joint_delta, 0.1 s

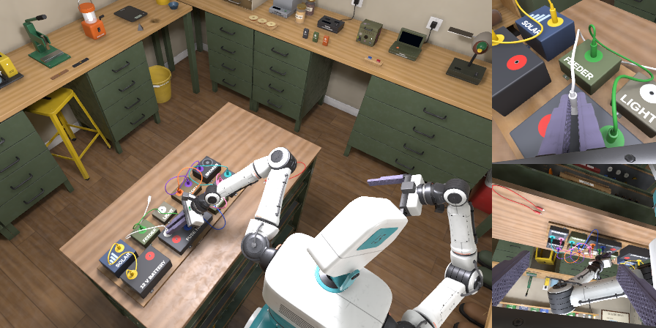R joints 85 20 -33 95 111 -96 -17, 382 20 380, -15 78 -61, -98 -19 0, 128. L joints 111 13 111 129 66 10 27, 3 630 73, -60 46 -66, 59 80 2, 10. Torso joints 359. Base. Camera -377 -1 1325, 52 36 -77, 58 -82 1

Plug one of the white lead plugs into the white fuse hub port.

R502500500499501499501500 L502498497501499502499518 B500500500
